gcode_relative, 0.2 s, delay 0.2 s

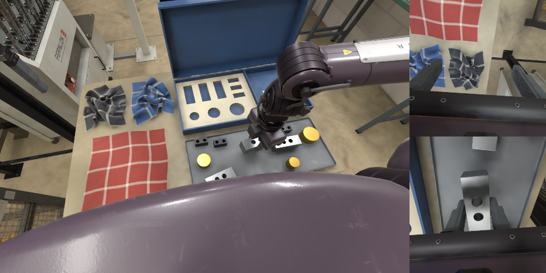R 309 -221 79, 0 0 -100, -99 -16 0, 35. L 444 342 296, 0 0 -100, 0 100 0, 110. Base. Head -11 63. Camera 117 -13 575, 44 -9 -89, -20 -98 0

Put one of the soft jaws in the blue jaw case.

T1 G91 G1 X18.3 Y11.7 Z4.6 A0.0 B0.1 C-7.2 S0.3
T2 G91 G1 X0.6 Y0.3 Z-0.3
